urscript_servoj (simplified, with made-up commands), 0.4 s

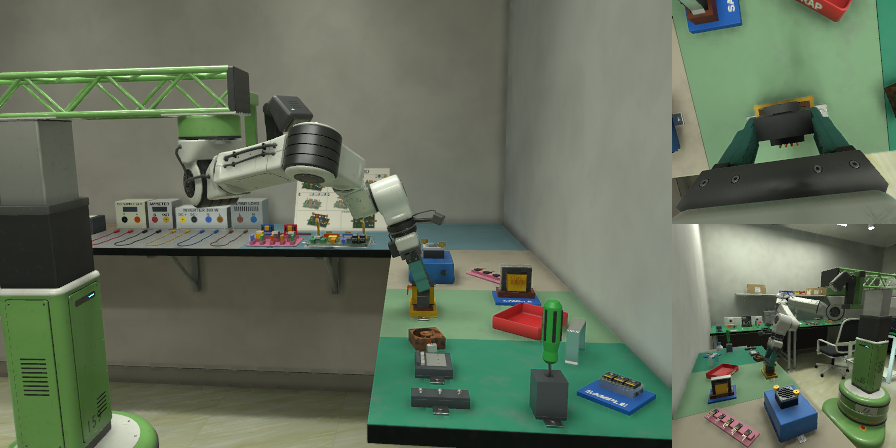R joints 49 103 -109 132 65 -66 -87, 815 38 924, 34 -1 -94, -5 -100 -1, 69. Torso joints 371. Base. Camera 713 -1229 1275, -8 98 -16, 100 8 -2
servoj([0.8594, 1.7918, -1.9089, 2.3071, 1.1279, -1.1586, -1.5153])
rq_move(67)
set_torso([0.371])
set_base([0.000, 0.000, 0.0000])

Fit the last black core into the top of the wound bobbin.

servoj([0.8595, 1.7895, -1.9120, 2.3082, 1.1227, -1.1595, -1.5132])
rq_move(37)
set_base([0.000, 0.000, -0.0001])
